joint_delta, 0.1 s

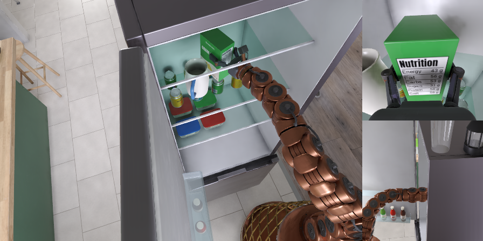R joints 61 4 -23 19 -51 -8 -86, 706 -366 1416, 90 -43 -8, -44 -90 -1, 69. Torso joints 629. Camera 453 284 2181, 29 -36 -89, -88 -47 -9

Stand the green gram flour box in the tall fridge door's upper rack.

R428479483522522535531492
